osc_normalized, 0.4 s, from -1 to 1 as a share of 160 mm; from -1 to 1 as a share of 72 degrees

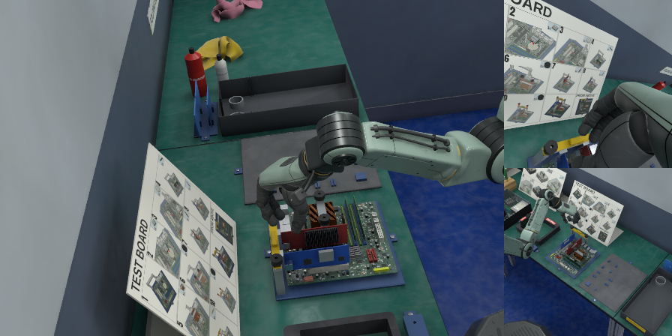R 667 210 185, 1 0 -100, 83 -56 1, 30, tips 19 32 149, 31 80 150, 8 81 150, -14 48 80. Base. Camera 490 1070 991, 20 -77 -61, -98 -16 -12

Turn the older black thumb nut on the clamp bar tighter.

[-0.096, -0.088, 0.087, 0.005, 0.009, 0.149, 0.48, 0.000, 0.000, 0.000, 0.000, 0.000, 0.000, 0.000, 0.000, 0.000, 0.000, 0.000, 0.000, 0.000, 0.000, 0.000]
